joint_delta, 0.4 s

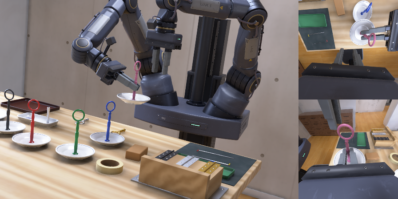R joints -6 42 -20 82 60 81 55, 536 -74 979, -3 92 -39, 100 3 0, 9. L joints -18 44 30 63 -35 91 -149, 505 -8 1043, 1 0 -100, -25 -97 0, 28. Torso joints 455. Camera 1753 424 1223, -92 -34 -21, -36 92 12

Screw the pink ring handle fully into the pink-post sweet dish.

R526464478483524495544491 L565441523600505464494500 T501
